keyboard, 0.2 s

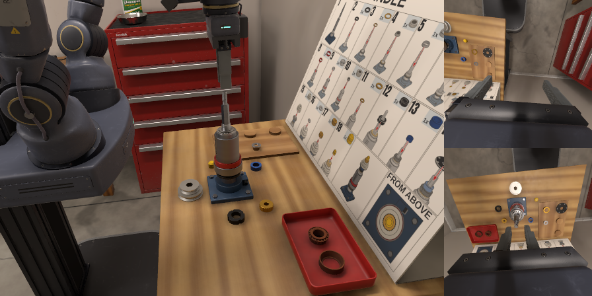R -6 215 615, 0 100 0, -13 0 99, 27. L -28 139 1022, 0 100 0, -14 0 99, 110. Base. Camera 481, -3 52 86, 100 5 0

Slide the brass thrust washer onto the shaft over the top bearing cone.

R> d1 r10 w28 z22
